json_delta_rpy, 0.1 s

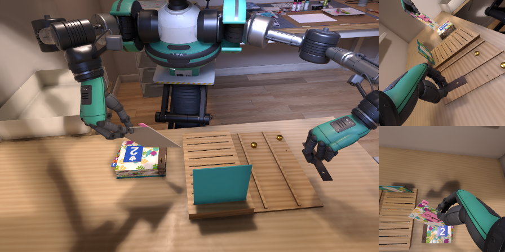R 595 -52 225, -35 40 -85, 88 -17 -44, 0, tips 14 41 124, 24 52 126, 6 54 125, -10 42 56, -22 42 51. L 550 420 120, -1 1 -100, -20 98 1, 6, tips 15 -34 124, 23 -53 125, 6 -56 126, -10 -42 56, -22 -42 51. Base. Camera 990 154 570, -76 -11 -64, -12 99 -3

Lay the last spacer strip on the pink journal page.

{"right": {"position": {"x": -0.7, "y": -7.3, "z": -3.8}, "rotation": {"roll": 1.8, "pitch": 2.7, "yaw": -2.4}}, "left": {"position": {"x": -0.3, "y": -9.8, "z": 18.8}, "rotation": {"roll": 0.9, "pitch": 0.0, "yaw": 0.1}, "grip": 0.00}}
